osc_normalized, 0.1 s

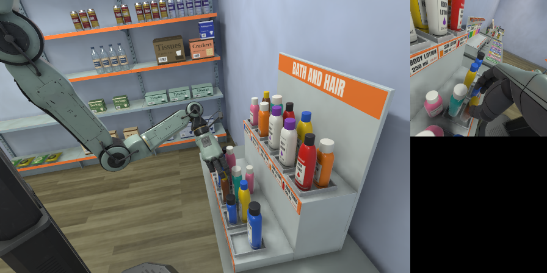R 491 -265 184, 20 -17 -96, -65 -76 0, 45, tips 20 24 148, 31 88 150, 8 88 150, -13 48 80. Base. Camera -33 -722 748, 60 62 -50, 66 -74 -12

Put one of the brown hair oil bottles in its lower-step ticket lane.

[0.001, 0.001, -0.040, 0.000, 0.000, 0.000, 0.46, 0.000, 0.020, 0.000, 0.000, -0.020, 0.000, 0.000, -0.021, 0.000, 0.000, 0.000, 0.000, 0.000, 0.000, 0.000]
